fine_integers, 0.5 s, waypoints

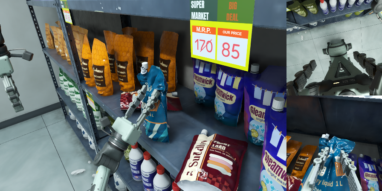R 690 -223 1066, 78 11 62, 14 -99 0, 38. L 333 14 1076, 0 0 -100, 0 -100 0, 116. Camera 371 -748 1379, 44 77 -46, 83 -54 -11
69020,-22264,106553,-13207,-899,-27088,3818,33309,1419,107627,31393,20,2,11600

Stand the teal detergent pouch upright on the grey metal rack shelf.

68459,-22283,107009,-13200,-885,-27092,7830,33332,1419,107634,31394,20,-2,11600
